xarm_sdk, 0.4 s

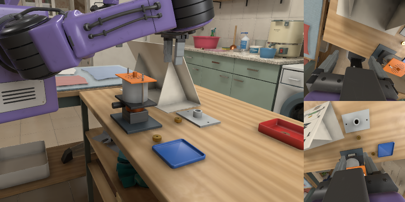R 520 -184 224, -1 1 -100, -24 -97 -1, 54. L 490 145 259, 0 0 -100, 0 -100 0, 94. Base. Camera -65 -711 328, 65 70 -31, 74 -68 2
right.set_servo_cartesian([520.1, -184.4, 223.7, -179.7, 0.5, -14.1])
right.set_gripper_position(492)
left.set_servo_cartesian([490.1, 144.6, 259.0, -180.0, -0.1, 0.0])
left.set_gripper_position(850)
base.move(0.0, 0.0, 0.0)

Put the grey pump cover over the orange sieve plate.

right.set_servo_cartesian([604.6, -235.6, 131.9, -179.9, 0.0, -14.1])
left.set_servo_cartesian([490.0, 145.5, 258.9, -180.0, 0.0, 0.0])
